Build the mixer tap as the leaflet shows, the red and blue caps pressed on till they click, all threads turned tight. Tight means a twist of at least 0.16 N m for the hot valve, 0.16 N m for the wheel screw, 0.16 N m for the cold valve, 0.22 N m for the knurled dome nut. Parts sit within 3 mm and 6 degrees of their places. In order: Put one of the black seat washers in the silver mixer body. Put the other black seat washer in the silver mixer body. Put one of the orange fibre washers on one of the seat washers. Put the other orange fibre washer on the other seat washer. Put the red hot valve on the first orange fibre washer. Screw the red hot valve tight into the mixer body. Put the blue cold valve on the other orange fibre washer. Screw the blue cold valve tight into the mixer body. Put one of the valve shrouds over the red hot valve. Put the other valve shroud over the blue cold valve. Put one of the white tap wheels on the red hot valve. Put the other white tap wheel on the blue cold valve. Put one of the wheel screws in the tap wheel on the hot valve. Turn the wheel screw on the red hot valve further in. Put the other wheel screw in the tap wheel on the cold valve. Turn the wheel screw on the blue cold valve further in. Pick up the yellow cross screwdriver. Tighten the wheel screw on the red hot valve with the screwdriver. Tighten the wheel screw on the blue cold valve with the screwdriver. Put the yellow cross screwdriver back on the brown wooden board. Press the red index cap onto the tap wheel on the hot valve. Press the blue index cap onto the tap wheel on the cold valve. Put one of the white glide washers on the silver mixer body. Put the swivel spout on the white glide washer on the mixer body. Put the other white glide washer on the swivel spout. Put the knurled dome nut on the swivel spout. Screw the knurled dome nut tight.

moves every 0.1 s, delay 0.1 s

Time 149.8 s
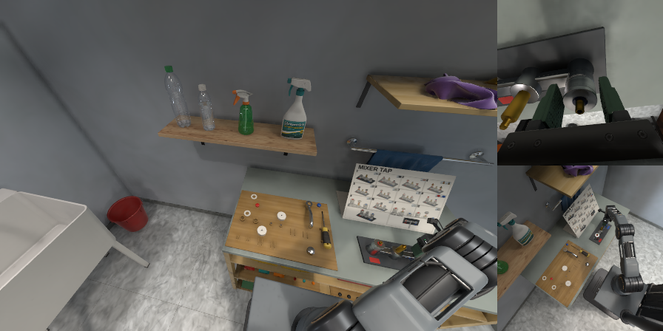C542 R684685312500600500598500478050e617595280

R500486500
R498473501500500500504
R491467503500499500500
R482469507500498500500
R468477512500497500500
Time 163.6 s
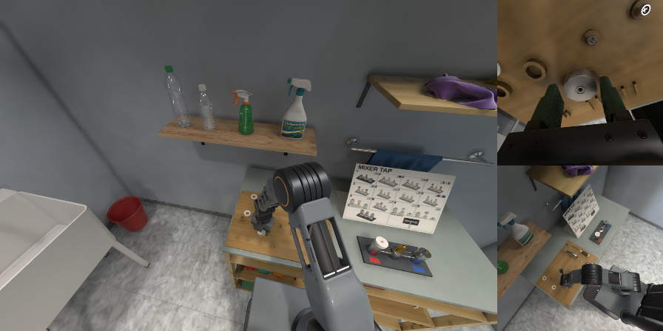C542 R518695344500600500586500449052e530570307

R500505499
R500502500
hold
hold
R500500500500500500481
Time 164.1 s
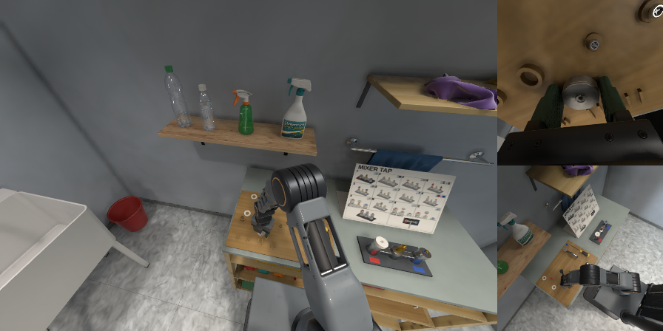C542 R518698344500600500586500450052e529572308

hold
hold
hold
hold
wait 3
R506490499
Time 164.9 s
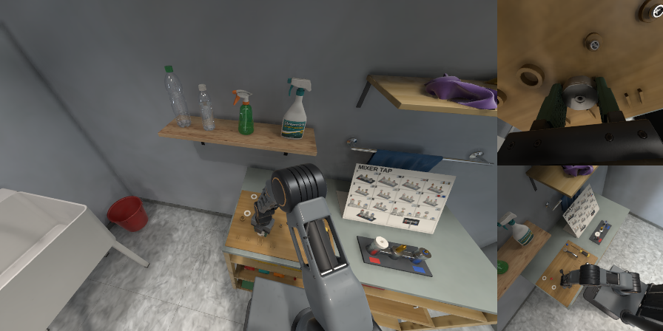C542 R518698344500600500586500450042e529572308

R514480497
R529477494500501500500
R541480492500501500500
R549484491
R552487490
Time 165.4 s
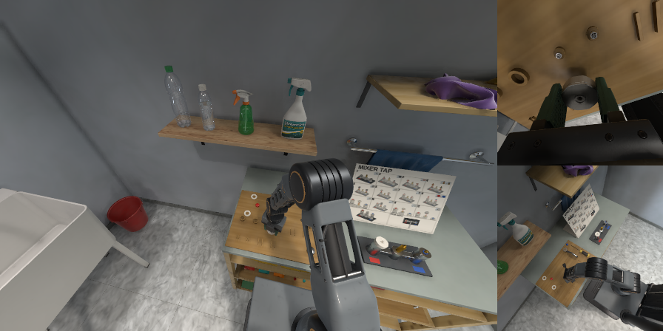C542 R532689341500600500586501449042e537564304

R552489490500501500500
R553490491
R553491490
R553491490500501499500
R553491490
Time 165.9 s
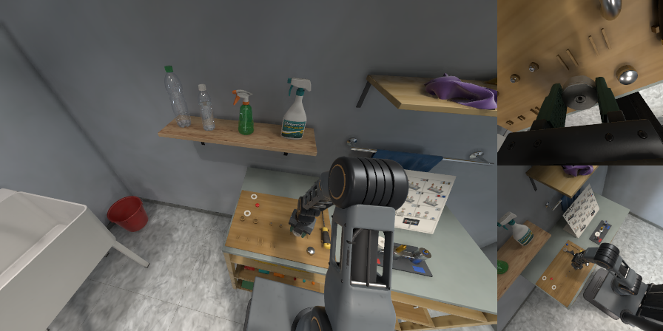C542 R561683336499600501585501448042e554558298

R553491491
R553491491
R553490491499501499500
R553490490
R553491491500501500500
